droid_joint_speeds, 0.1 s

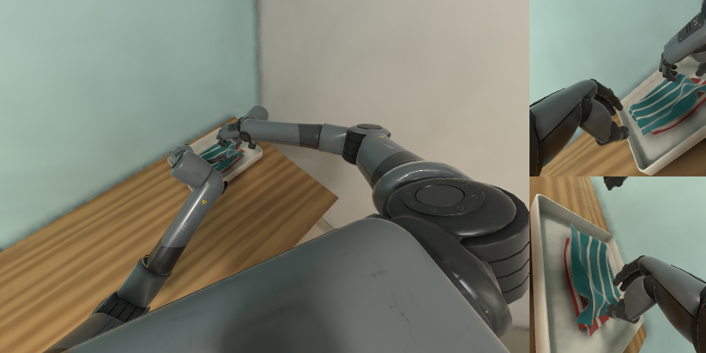R joints 48 42 -63 82 65 -31 -22, 675 -88 893, 29 0 -96, 44 89 13, 38, tips 17 20 123, 26 74 124, 6 74 124, -15 74 121. L joints 15 16 -44 109 -24 -86 63, 551 73 975, 23 7 -97, -94 -25 -24, 32, tips 17 -23 123, 26 -71 125, 6 -71 124, -15 -71 121. Torso joints 747. Base. Head -22 58. Camera 114 -26 1487, 49 -20 -85, -38 -93 0

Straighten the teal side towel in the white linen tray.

[0.09, -0.19, -0.11, -0.31, 0.27, 0.07, -0.56, 0.60, 0.000, 0.000, 0.000, 0.000, 0.000, 0.000, 0.000, 0.000, 0.000, 0.000, 0.000, 0.000, 0.00, 0.00, 0.00, 0.00, 0.00, 0.00, 0.00, 0.67, 0.000, 0.000, 0.000, 0.000, 0.000, 0.000, 0.000, 0.000, 0.000, 0.000, 0.000, 0.000, 0.000, 0.000, 0.000, 0.00, 0.00, 0.00]
